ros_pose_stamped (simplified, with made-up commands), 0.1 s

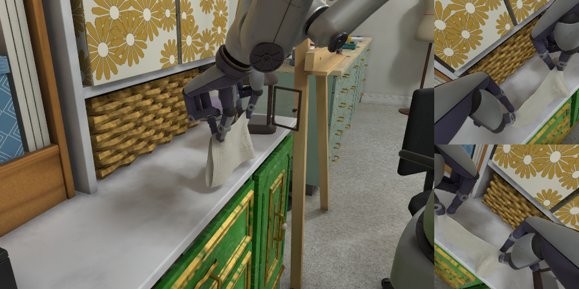R 507 204 914, 1 1 -100, 80 60 2, 0, tips 17 42 138, 23 56 138, 6 33 85, -11 28 72. L 425 343 914, 6 -7 -100, -95 -32 -3, 0, tips 17 -34 136, 22 -50 136, 6 -32 82, -11 -29 72. Camera -114 682 1135, 78 -51 -36, -55 -84 -1
right_pose: {position: {x: 0.5072, y: 0.2037, z: 0.9144}, orientation: {x: 0.448, y: 0.894, z: 0.007, w: 0.004}}
right_gripper: {position: 0.0000}
right_thumb: {thumb_x: 0.0173, thumb_y: 0.0420, thumb_z: 0.1377}
right_index: {index_x: 0.0228, index_y: 0.0564, index_z: 0.1383}
right_middle: {middle_x: 0.0055, middle_y: 0.0331, middle_z: 0.0851}
right_ring: {ring_x: -0.0110, ring_y: 0.0285, ring_z: 0.0724}
left_pose: {position: {x: 0.4245, y: 0.3425, z: 0.9136}, orientation: {x: 0.811, y: -0.584, z: 0.044, w: 0.011}}
left_gripper: {position: 0.0000}
left_thumb: {thumb_x: 0.0166, thumb_y: -0.0343, thumb_z: 0.1361}
left_index: {index_x: 0.0223, index_y: -0.0498, index_z: 0.1361}
left_middle: {middle_x: 0.0055, middle_y: -0.0324, middle_z: 0.0816}
left_ring: {ring_x: -0.0110, ring_y: -0.0285, ring_z: 0.0719}

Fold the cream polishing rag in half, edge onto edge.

right_pose: {position: {x: 0.4756, y: 0.1841, z: 0.8981}, orientation: {x: 0.446, y: 0.895, z: -0.021, w: -0.008}}
right_thumb: {thumb_x: 0.0174, thumb_y: 0.0528, thumb_z: 0.1343}
right_index: {index_x: 0.0223, index_y: 0.0485, index_z: 0.1352}
right_middle: {middle_x: 0.0055, middle_y: 0.0324, middle_z: 0.0819}
right_ring: {ring_x: -0.0109, ring_y: 0.0286, ring_z: 0.0726}
left_pose: {position: {x: 0.3930, y: 0.3235, z: 0.8977}, orientation: {x: 0.783, y: -0.620, z: 0.021, w: 0.056}}
left_gripper: {position: 0.0005}
left_thumb: {thumb_x: 0.0168, thumb_y: -0.0392, thumb_z: 0.1349}
left_index: {index_x: 0.0212, index_y: -0.0451, index_z: 0.1340}
left_middle: {middle_x: 0.0055, middle_y: -0.0325, middle_z: 0.0816}
left_ring: {ring_x: -0.0109, ring_y: -0.0285, ring_z: 0.0717}
